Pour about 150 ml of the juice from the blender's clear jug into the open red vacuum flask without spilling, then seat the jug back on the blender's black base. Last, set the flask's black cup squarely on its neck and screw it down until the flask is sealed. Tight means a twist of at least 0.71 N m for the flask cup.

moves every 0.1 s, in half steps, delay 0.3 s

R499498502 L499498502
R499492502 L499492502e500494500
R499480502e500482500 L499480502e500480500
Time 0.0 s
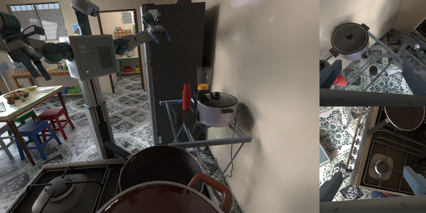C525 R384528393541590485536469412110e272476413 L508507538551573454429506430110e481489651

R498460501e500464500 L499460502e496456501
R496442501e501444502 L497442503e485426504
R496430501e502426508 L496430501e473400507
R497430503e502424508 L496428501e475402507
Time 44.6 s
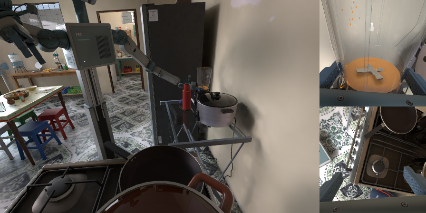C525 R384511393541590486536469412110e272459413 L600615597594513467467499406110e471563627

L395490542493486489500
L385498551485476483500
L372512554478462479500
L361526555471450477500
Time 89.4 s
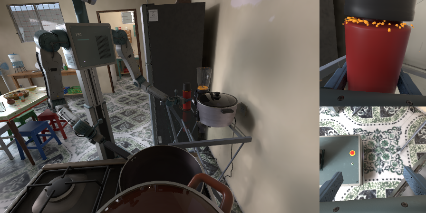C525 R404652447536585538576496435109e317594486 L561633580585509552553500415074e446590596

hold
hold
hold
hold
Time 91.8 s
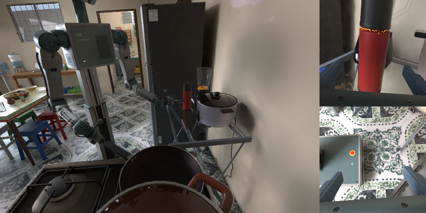C525 R404652447536585538576496435109e317594486 L538627565585509552553501415110e426594592

hold
L496496501
hold
hold
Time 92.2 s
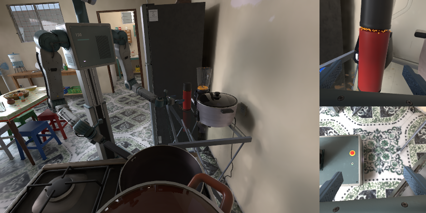C525 R404652447536585538576496435109e317594486 L538627565585509552553501415110e426594592

L498498501
hold
hold
hold
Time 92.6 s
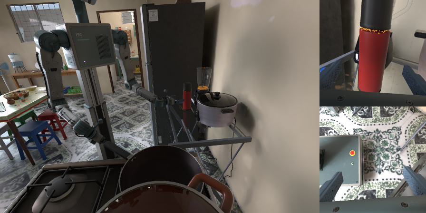C525 R404652447536585538576496435109e317594486 L538627565585509552553501415110e426594593

hold
hold
hold
hold
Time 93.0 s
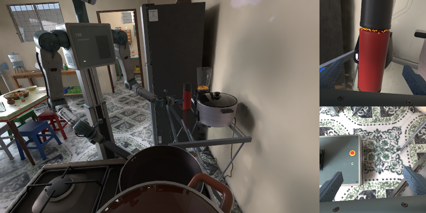C525 R404652447536585538576496435109e317594486 L538627565585509552553501415110e426594592

hold
hold
hold
hold
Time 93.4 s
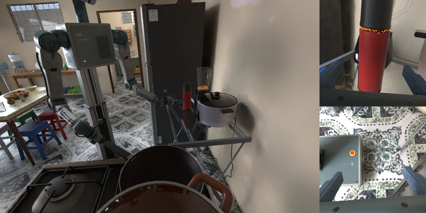C525 R404652447536585538576496435109e317594486 L538627565585509552553501415110e426594592

hold
hold
hold
hold
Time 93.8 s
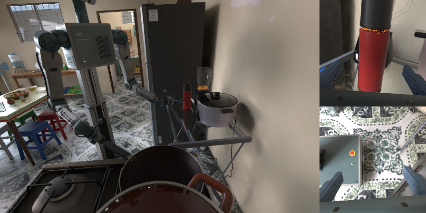C525 R404652447536585538576496435109e317594486 L538627565585509552553501415110e426594592

hold
hold
hold
hold
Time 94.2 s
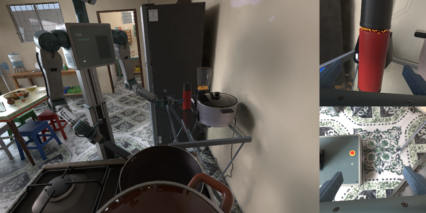C525 R404652447536585538576496435109e317594486 L538627565585509552553501415110e426594592

done
